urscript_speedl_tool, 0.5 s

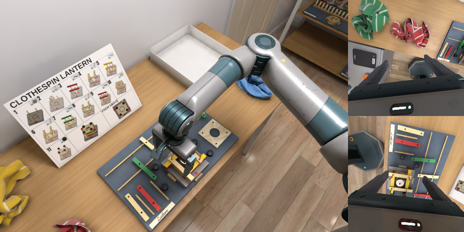R 13 763 334, -3 100 2, -73 -3 68, 122. L -270 594 -49, 0 100 0, 37 0 93, 128. Base. Camera 898, 2 83 56, 100 -3 0

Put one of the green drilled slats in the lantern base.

speedl(in_tool([0.090, 0.110, 0.142, -0.14, 0.00, -0.08]), a=5) # right
rq_move(6) # right
speedl(in_tool([0.002, -0.001, 0.001, 0.00, 0.00, 0.00]), a=5) # left
rq_move(0) # left
set_base([0.000, 0.000, 0.000])
